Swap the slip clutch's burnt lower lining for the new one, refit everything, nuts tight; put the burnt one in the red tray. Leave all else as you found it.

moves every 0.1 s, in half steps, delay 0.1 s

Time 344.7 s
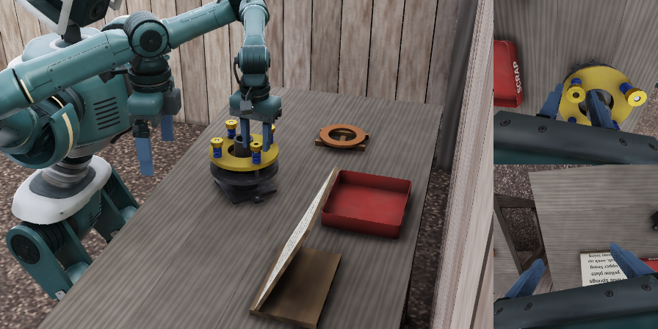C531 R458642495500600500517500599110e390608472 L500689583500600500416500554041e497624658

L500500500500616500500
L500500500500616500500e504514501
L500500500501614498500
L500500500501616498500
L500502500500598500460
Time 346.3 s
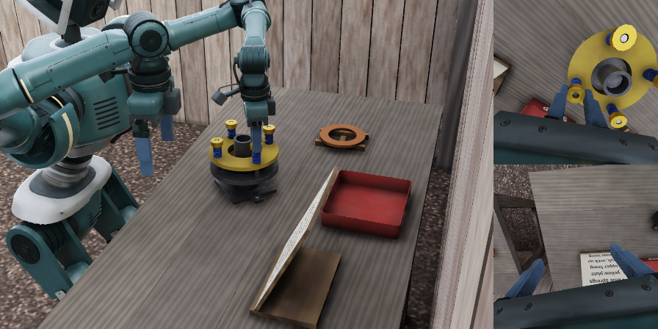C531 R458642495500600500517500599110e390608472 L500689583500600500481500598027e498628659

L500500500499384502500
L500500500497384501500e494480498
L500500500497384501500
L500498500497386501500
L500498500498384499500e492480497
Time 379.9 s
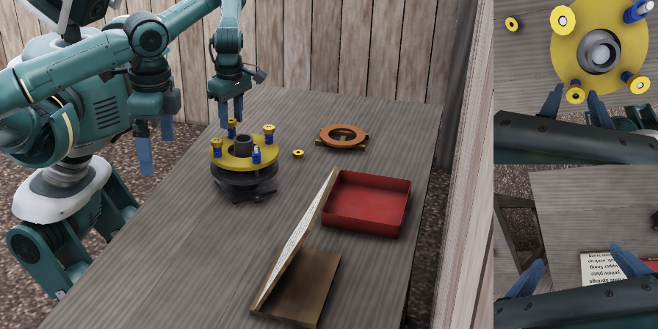C531 R458642495500600500517500599110e390608472 L485689615499600500420499440041e483623690

L500500500500616500500
L500500500500614500500
L500500500500614500500e503510499
L500500500498616499500
L500500500500616500500
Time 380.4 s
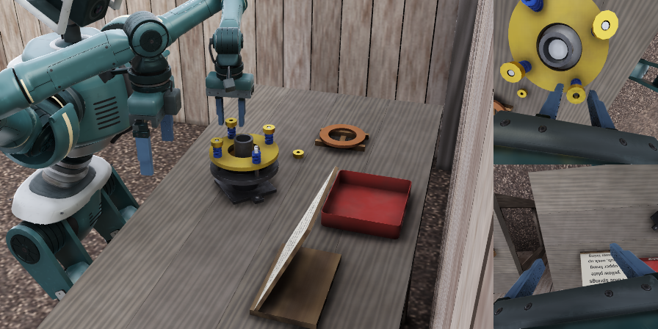C531 R458642495500600500517500599110e390608472 L485689615500600500405500532041e484626690

L500502500500614500500e503508499
L500500500500616500500
L500500500500616500500
L500500500500616500500e503506499
L500500500500616500500
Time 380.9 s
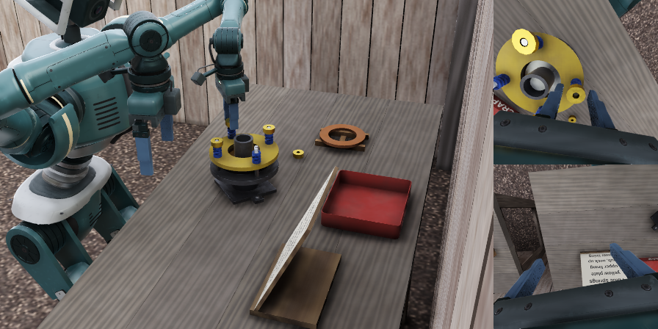C531 R458641495500600500517500599110e390608472 L485689615499600500482500598041e484629690

L500500500498608499460
L500500500500570500500
L500500500
hold
hold
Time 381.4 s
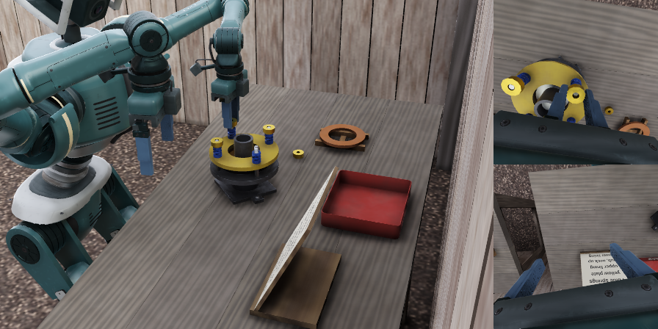C531 R458642495500600500517500599110e390608472 L485689615499600500544500590027e485631690

hold
L500500500500492500500
L500500500500452500500
L500500500500410500500e497488498
L500500500500388500500
L500500500500384500500
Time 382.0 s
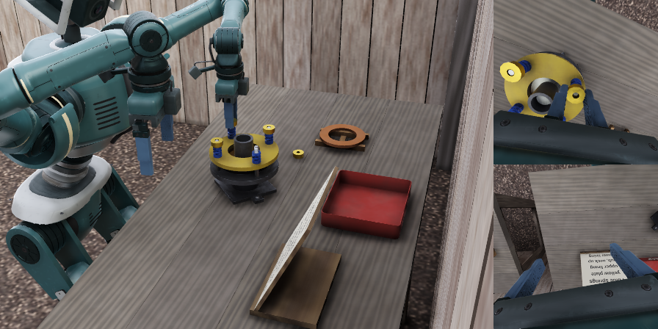C531 R458641495500600500517500599110e390608472 L485689615500600500500500600027e484629690

L500500500500384500500e497488498
L500500500500386500500
L500500500500386500500
L501500498500384500500e497486498
L501500498500384500500
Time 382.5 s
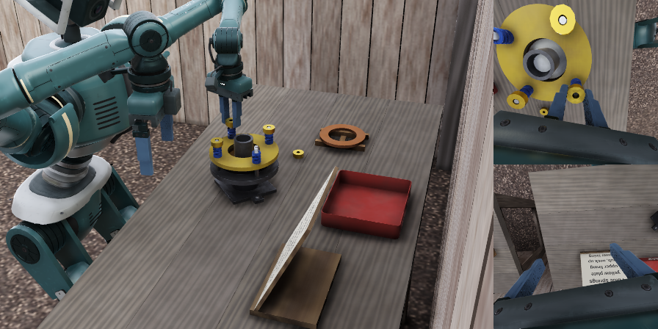C531 R458642495500600500517500599110e390608472 L485689615500600500418500557027e484627690

L501500498499384502500
L501500498499384502500e495484497
L501500498499384502500
L501500498499384502500
L501500498499384502500
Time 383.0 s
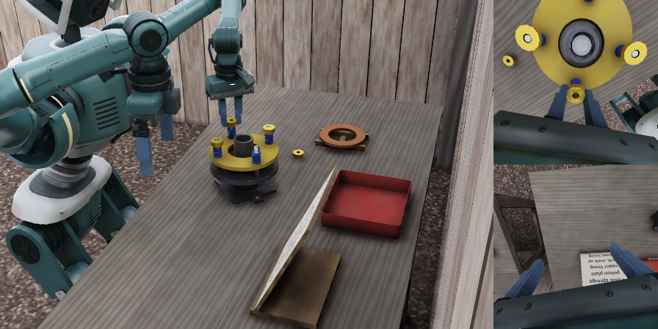C531 R458641495500600500517500599110e390608472 L485689615500600500410500456027e483623690

L501500498499384502500e494484498
L501500498499384502500
L501500498499384502500
L501500498499384502500e494486498
L501500498497384501500
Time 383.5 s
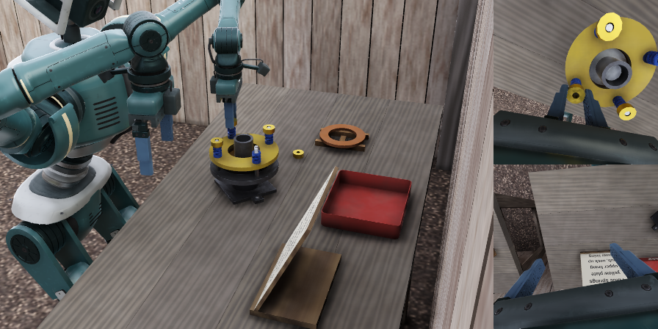C531 R458642495500600500517500599110e390608472 L485689615500600500496500400027e482620689

L500500500500384500500
L500496500500384500500e493480496
L500494500500392500500
L500496500500432500500
L500500500500474500500
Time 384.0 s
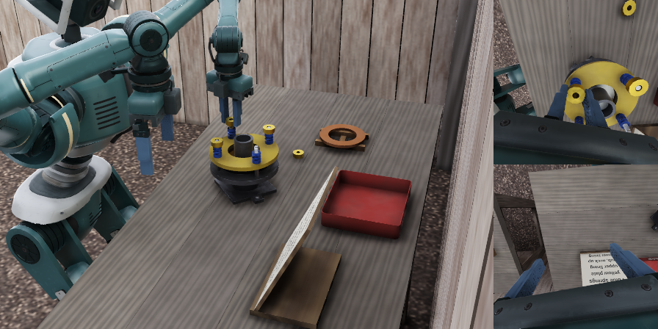C531 R458641495500600500517500599110e390608472 L485688615500600500585500447027e480615688

hold
hold
L500480500500506500500
L505460503500514500500
L526458522500530500500
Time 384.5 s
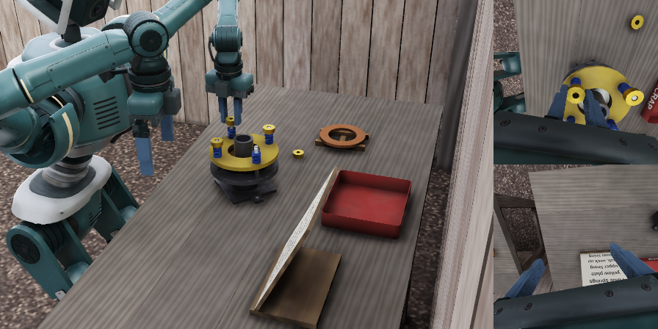C531 R458642495500600500517500599110e390608472 L485686615500600500589500455027e479614689

L550466540500544500500
L567480554500550500500e481530540
L576492560500552500500e483532537
L576500562501554498500e487534530
L575508561501554498500e492534523
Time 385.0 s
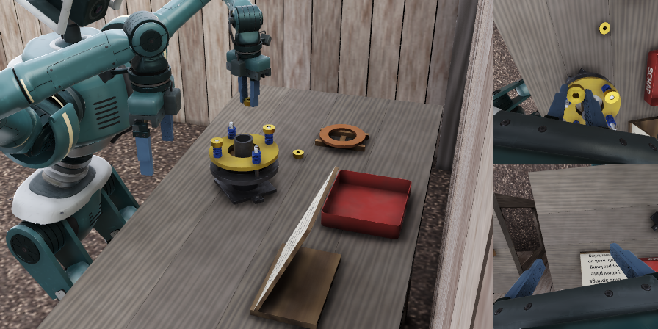C531 R458642495500600500517500599110e390608472 L498679625499600499567500425027e475621698

L571526556501556498500e496530517
L562546548501554498500e500528512
L542568535501554498500e506542509
L523586520501554498500
L511596509501554498500
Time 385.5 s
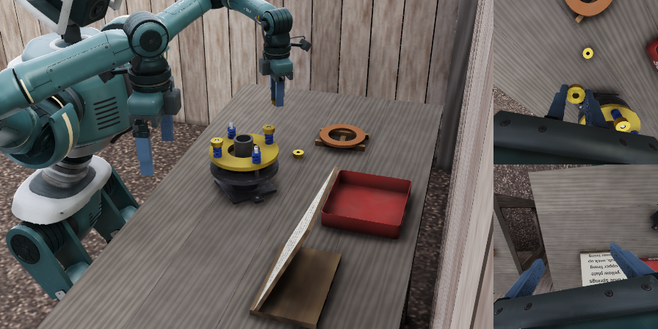C531 R458642495500600500517500599110e390608472 L515689639499600499523500403027e474630702

L504596501500554500500
L499596497500554500500e514540497
L498592499498550499500e512536496
L499574502498532499500
L500552500498516499500
